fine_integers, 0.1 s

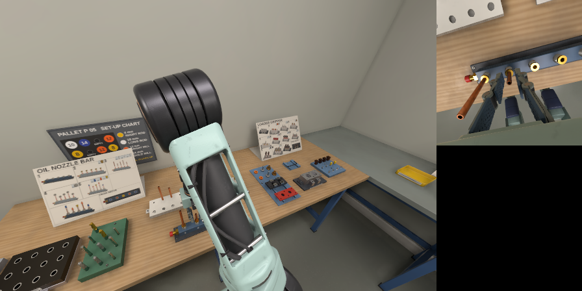R 393 55 95, 0 0 -100, 0 -100 0, 27. Base. Camera 2 102 740, 77 -31 -55, -37 -93 0
39295,5547,9466,-31389,-58,-38,2672,0,0,0

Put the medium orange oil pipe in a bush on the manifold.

39582,5599,9574,-31388,-45,-20,2672,-13,-15,0
